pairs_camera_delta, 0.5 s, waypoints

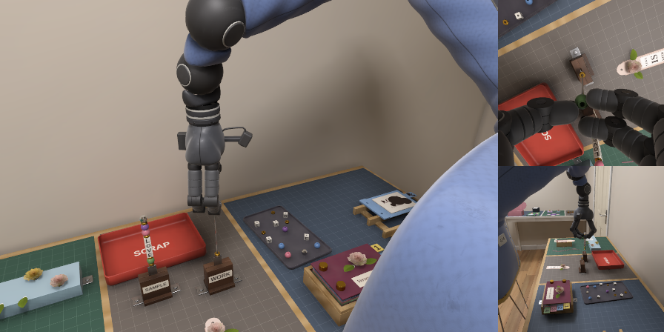R -78 77 717, 1 89 46, -6 46 -89, 3, tips 0 -14 159, 15 14 161, -15 8 158. Camera 609, -1 -89 -46

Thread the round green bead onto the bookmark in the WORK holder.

position x=+0 y=+11 z=+6 rotation rx=-0.7 ry=-0.4 rz=-0.3 grip=-2 thumb thumb_x=+0 thumb_y=+3 thumb_z=-2 index index_x=+0 index_y=-4 index_z=-2 middle middle_x=+0 middle_y=+0 middle_z=+0
